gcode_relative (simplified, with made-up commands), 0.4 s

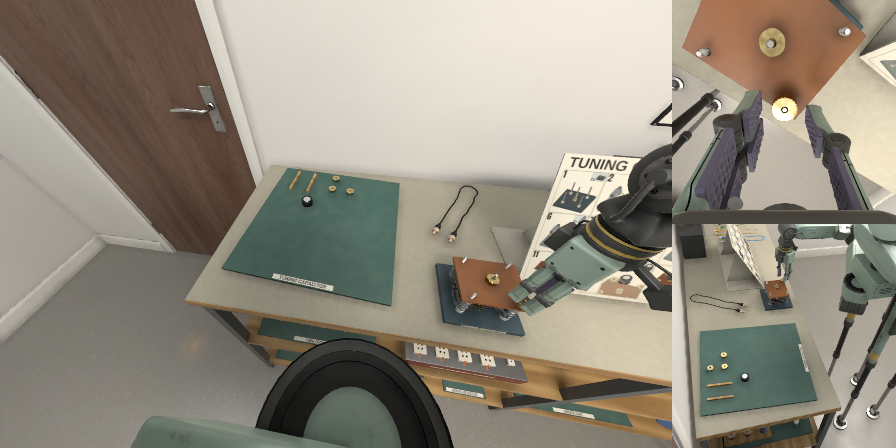R 458 -308 122, 0 0 -100, 56 -83 0, 38. Base. Camera 234 12 495, 67 10 -74, 15 -99 0

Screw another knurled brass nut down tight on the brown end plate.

G91 G1 X52.7 Y53.1 Z20.0 A-0.1 B0.2 C33.5 S37.6
